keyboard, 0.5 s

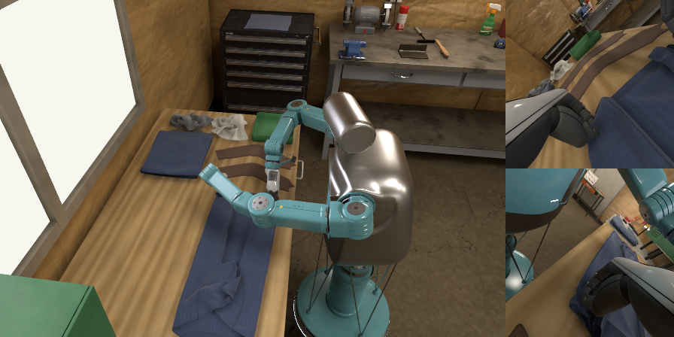R 95 1141 1167, 0 100 0, -14 0 -99, 1, tips 15 41 123, 20 57 124, 4 57 124. L -123 1141 1202, 0 100 0, -14 0 -99, 1, tips 15 -41 123, 19 -58 125, 5 -57 124. Base. Camera 1979, 0 64 77, 100 -1 0

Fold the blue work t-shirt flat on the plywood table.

R> a1 r21 s3 x1 thumb 0 1 -1 index -1 -2 -1 L> r21 s4 x1 thumb 0 -1 -1
